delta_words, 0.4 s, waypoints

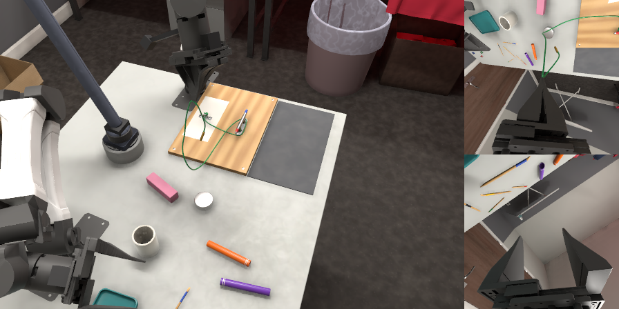R -171 644 241, 98 15 -9, 14 -35 93, 75. L -78 504 571, 18 85 -50, 69 25 68, 0. Camera 1573, 0 77 64, 100 0 0

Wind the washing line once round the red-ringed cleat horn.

R right 0 L left 19 down 68 away 55 tipaway 11 cw 3 tipleft 3
